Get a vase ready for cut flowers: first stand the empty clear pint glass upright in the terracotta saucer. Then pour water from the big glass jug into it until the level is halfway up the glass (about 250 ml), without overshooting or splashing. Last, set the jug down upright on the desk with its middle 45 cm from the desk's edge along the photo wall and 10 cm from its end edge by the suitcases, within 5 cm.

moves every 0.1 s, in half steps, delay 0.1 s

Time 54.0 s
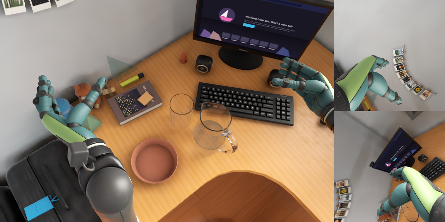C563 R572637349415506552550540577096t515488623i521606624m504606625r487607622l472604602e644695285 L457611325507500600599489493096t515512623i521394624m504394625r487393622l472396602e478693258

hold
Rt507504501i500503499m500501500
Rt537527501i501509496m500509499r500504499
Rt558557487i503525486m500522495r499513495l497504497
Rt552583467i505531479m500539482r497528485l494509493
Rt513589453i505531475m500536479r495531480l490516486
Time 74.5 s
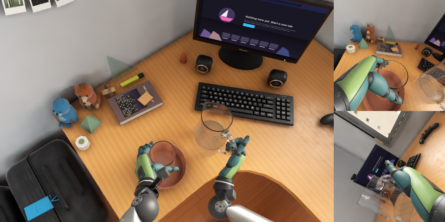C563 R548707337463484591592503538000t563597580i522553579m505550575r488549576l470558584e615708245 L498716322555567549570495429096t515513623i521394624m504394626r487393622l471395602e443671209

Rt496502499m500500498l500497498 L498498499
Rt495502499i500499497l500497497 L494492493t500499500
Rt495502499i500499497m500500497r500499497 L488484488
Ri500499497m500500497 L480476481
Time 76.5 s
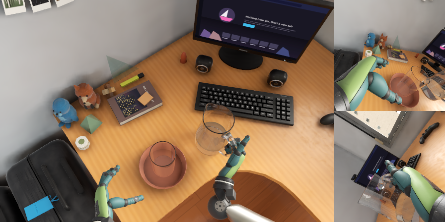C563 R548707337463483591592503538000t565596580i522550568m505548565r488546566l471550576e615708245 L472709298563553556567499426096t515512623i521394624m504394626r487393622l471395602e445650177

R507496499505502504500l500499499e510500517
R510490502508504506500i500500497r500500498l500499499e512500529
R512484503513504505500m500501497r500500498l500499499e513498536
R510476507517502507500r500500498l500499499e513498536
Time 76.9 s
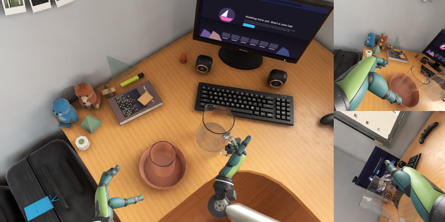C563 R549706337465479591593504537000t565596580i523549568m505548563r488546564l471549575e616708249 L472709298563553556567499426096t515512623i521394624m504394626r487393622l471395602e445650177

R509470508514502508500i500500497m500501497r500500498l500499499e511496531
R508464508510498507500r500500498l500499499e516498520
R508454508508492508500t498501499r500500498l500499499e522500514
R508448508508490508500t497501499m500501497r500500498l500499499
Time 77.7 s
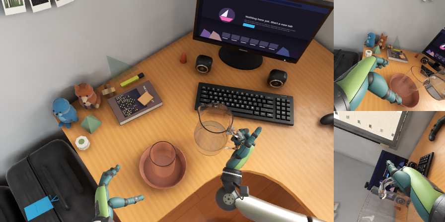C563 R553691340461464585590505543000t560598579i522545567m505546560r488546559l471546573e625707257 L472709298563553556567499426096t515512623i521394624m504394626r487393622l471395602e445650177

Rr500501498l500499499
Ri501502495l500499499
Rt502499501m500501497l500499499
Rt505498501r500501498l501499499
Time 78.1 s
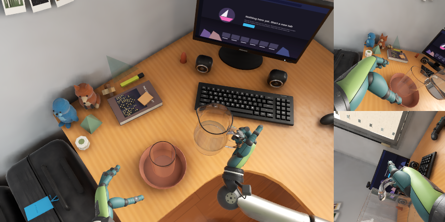C563 R553690340460464584590505544000t557599578i521544566m505545559r488546558l471545571e625707257 L472709298563553556567499426096t515512623i521394624m504394626r487393622l471395602e445650177

Rt507497501i501503495l501499499
Rm500502497l500499499
Rr500501498l500499499
Rl500499499
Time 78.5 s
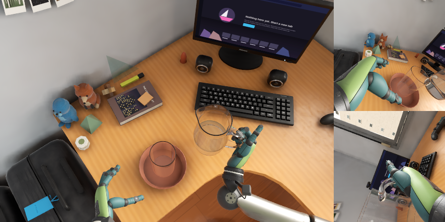C563 R553690340460463584590505544000t563596579i521543565m505545558r488546558l472544570e625707257 L472709298563553556567499426096t515512623i521394624m504394626r487393622l471395602e445650177

Ri501503495m500502497l500500499
Rr499501498l500500499
Rl500500499
Rl500500499
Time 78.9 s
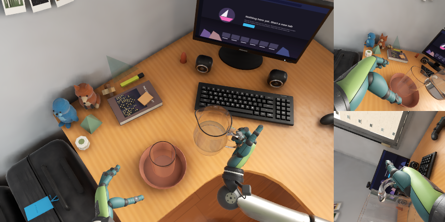C563 R553690340460463584590505544000t564596579i521543565m505545558r488545557l471544569e625707257 L472709298563553556567499426096t515512623i521394624m504394626r487393622l471395602e445650177

Rm500502497r500501498l500500499
Rl500500499
Rl500500499
Rr500501498l500500499
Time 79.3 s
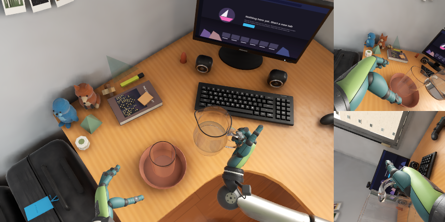C563 R553690340460463584590505544000t564596579i521543564m505544557r488545557l471544568e625707257 L472709298563553556567499426096t515512623i521394624m504394626r487393622l471395602e445650177

Rl500500499
Rl500500499
Rr500501498l500500499
Rl500500499
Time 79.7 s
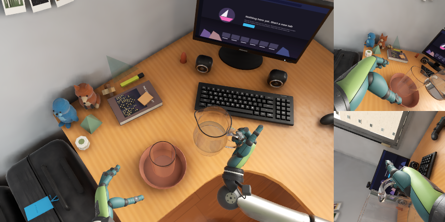C563 R553690340460463584590505544000t564596579i521543564m505544557r488545556l471544567e625707257 L472709298563553556567499426096t515512623i521394624m504394626r487393622l471395602e445650177

Rl500500499
Rl500500499
Rr500501498l500500499
Rl500500499
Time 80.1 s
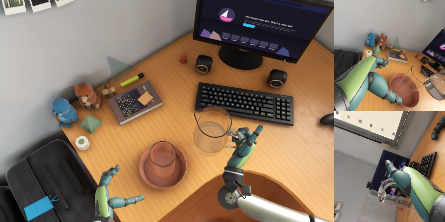C563 R553690340460463584590505544000t564596579i521543564m505544557r488545556l471544565e625707257 L472709298563553556567499426096t515512623i521394624m504394626r487393622l471395602e445650177

Rl500500499
Rl500500499
Rl500500499
Rl500500499
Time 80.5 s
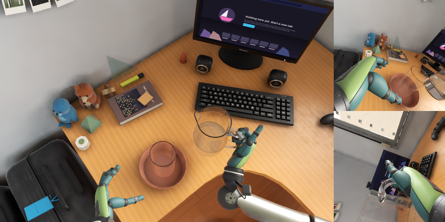C563 R553690340460463584590505544000t564596579i521543564m505544557r488545556l471544564e625707257 L472709298563553556567499426096t515512623i521394624m504394626r488393622l471395602e445650177

Rl500500499
Rl500500499
Rl500500499
Rl500500499
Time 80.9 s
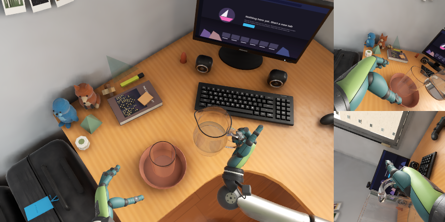C563 R553690340460463584590505544000t564596579i521543564m505544557r488545556l471544563e625707257 L472709298563553556567499426096t515512623i521394624m504394626r487393622l471395602e445650177

Rl500500499
Rl500500499
Rl500500499
Rl500500499
Rl500500499
Rl500500499
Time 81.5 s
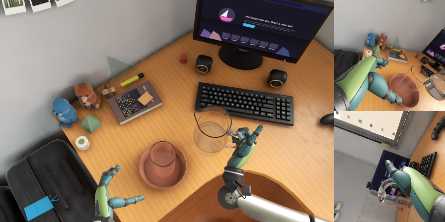C563 R553690340460463584590505544000t564596579i521543564m505544557r488545556l471544560e625707257 L472709298563553556567499426096t515512623i521394624m504394626r487393622l471395602e445650177

Rl500500499
Rl500500499
Rl500500499
Rl500500499
Rl500500499
Rl500500499
Rl500500499
Rl500500499
Rl500500499
Rl500500499
hold
Rl500500499
hold
Rl500500499
hold
Rl500500499
hold
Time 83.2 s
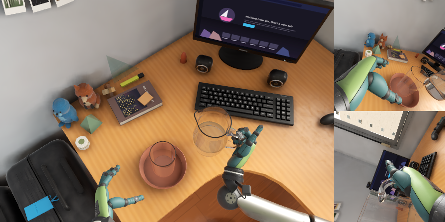C563 R553690340460463584590504544000t564596579i521543564m505544557r488545556l471544557e625707257 L472709298563553556567499426096t515512623i521394624m504394626r487393622l471395602e445650177

hold
Rl500500499
hold
hold
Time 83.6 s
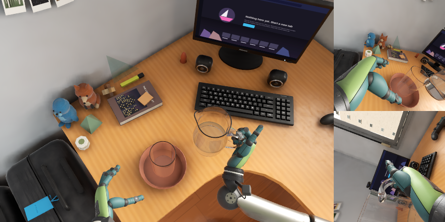C563 R553690340460463584590504544000t564596579i521543564m505544557r488545556l471544557e625707257 L472709298563553556567499426096t515512623i521394624m504394626r487393622l471395602e445650177

Rl500500499
hold
hold
hold
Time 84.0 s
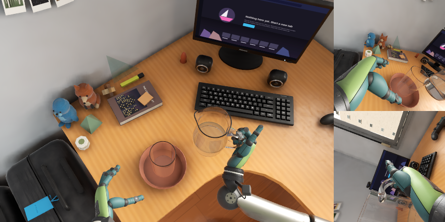C563 R553690340460463584590504544000t564596579i521543564m505544557r488545556l471544557e625707257 L472709298563553556567499426096t515512623i521394624m504394626r487393622l471395602e445650177

hold
Ri502503495
hold
hold
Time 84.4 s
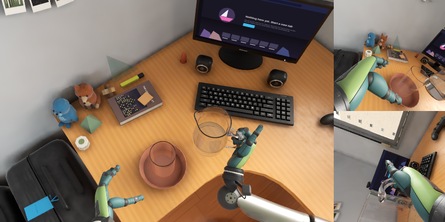C563 R553690340460463584590504544000t564596579i521542564m505544557r488544556l471544557e625707257 L472709298563553556567499426096t515512623i521394624m504394626r487393622l471395602e445650177

Ri501503495m500502497
Rl500500499
hold
hold
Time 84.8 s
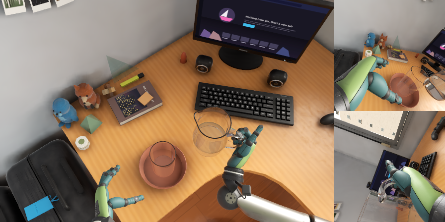C563 R553690340460463584590504544000t564596579i521542564m505544557r488544556l471544557e625707257 L472709298563553556567499426096t515512623i521394624m504394626r487393622l471395602e445650177

Rr500501498
hold
hold
hold
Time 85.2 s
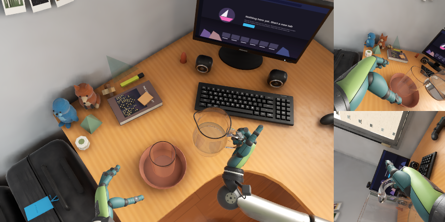C563 R553690340460463584590504544000t564596579i521542563m505544557r488544556l471544556e625707257 L472709298563553556567499426096t515512623i521394624m504394626r487393622l471395602e445650177

hold
hold
hold
hold
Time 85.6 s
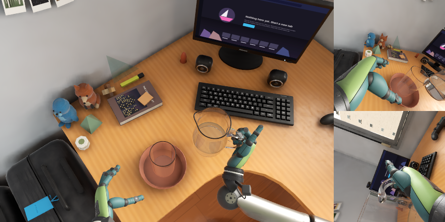C563 R553690340460463584590504544000t564596579i521542563m505544557r488544556l471544556e625707257 L472709298563553556567499426096t515512623i521394624m504394626r487393622l471395602e445650177

hold
hold
hold
hold
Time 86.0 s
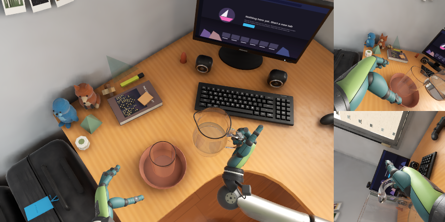C563 R553690340460463584590504544000t564596579i521542563m505544557r488544556l471544556e625707257 L472709298563553556567499426096t515512623i521394624m504394626r487393622l471395602e445650177

hold
hold
hold
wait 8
R503492503498496506500
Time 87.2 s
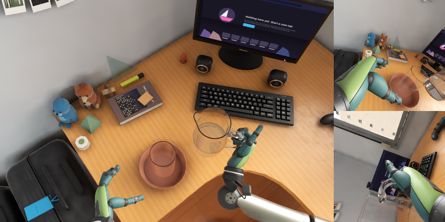C563 R553690340460463584590504544000t564596579i521542563m505544557r488544556l471544556e625707257 L472709298563553556567499426096t515512623i521394624m504394626r487393622l471395602e445650177

R506488507498492506500
R510484513498486506500
R514480517497478503500
R518476523495472502500
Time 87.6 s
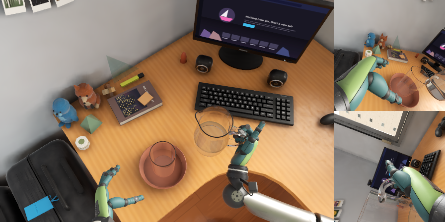C563 R555688342451465580584505553000t564596579i521542563m505544557r488544556l471544556e632707259 L472709298563553556567499426096t515512623i521394624m504394626r487393622l471395602e445650177

R518474523493468501500e574484525
R515472522494468499500e573480529
R509470519494468498500e566476528
R497470516495470491500e555476528
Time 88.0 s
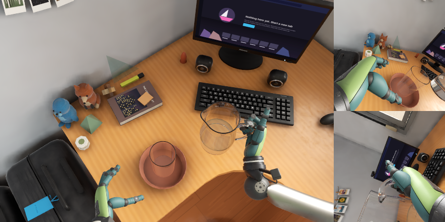C563 R557683346433469567570504572000t564596579i521542563m505544557r488544556l471544556e648702265 L472709298563553556567499426096t515512623i521394624m504394626r487393622l471395602e445650177

R490472513496472485500e546476530
R483474508496474483500e539474532
R479474504497474481500
R476474505499474478500
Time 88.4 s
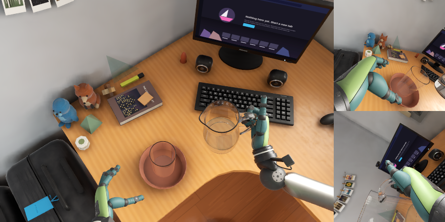C563 R554680348419479554556497583000t564596579i521542563m505544557r488544556l471544556e655698270 L472709298563553556567499426096t515512623i521394624m504394626r487393622l471395602e445650177

R476474505499478478500
R475478502498480475500
R471484496499482471500
R469494491502488470500
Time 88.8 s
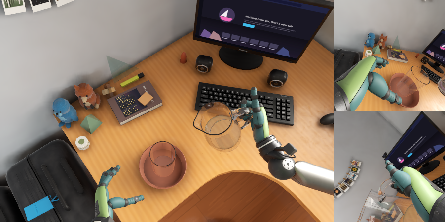C563 R547676348408495540540487591000t564596579i521542563m505544557r488544556l471544556e660692278 L472709298563553556567499426096t515512623i521394624m504394626r487393622l471395602e445650177

R465498490504492469500
R463502489503492467500
R462502486503492467500
R463502484504494465500
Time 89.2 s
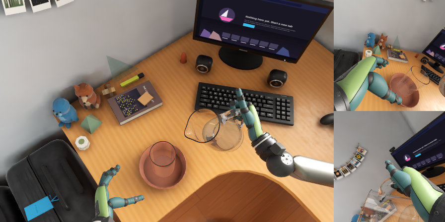C563 R540678345407515534529474592000t564596579i521542563m505544557r488544556l471544556e659688286 L472709299563553556567499426096t515512623i521394624m504394626r487393622l471395602e445650177

R463502484506494466500
R468502488504494469500
R473500491503496473500t500500501
R482498492502498481500
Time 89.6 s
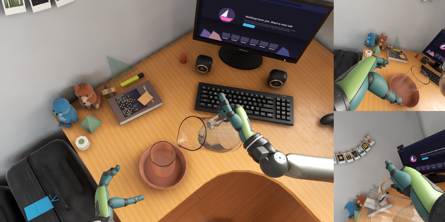C563 R531680342412535532518462591000t564596579i521542563m505544557r488544556l471543557e654683296 L472709298563553556567499426096t515512623i521394624m504394626r487393622l471395602e445650177

R490496493499498487500
hold
hold
R503496499498500495500
